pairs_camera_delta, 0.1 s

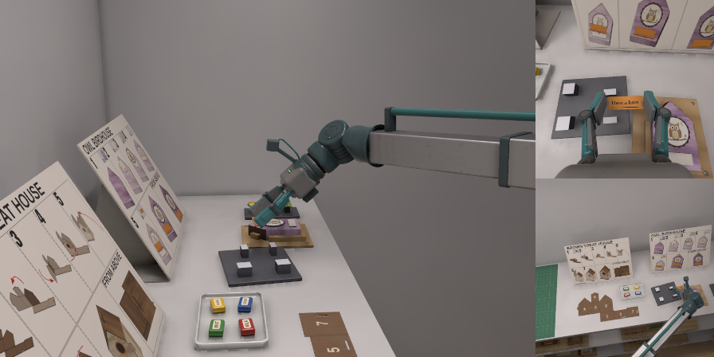R -19 77 1183, -74 67 5, -16 -24 96, 60. Camera 442, 0 -97 -24

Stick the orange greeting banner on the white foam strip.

position x=+38 y=-21 z=+48 rotation rx=-0.3 ry=+2.4 rz=+0.6 grip=-5
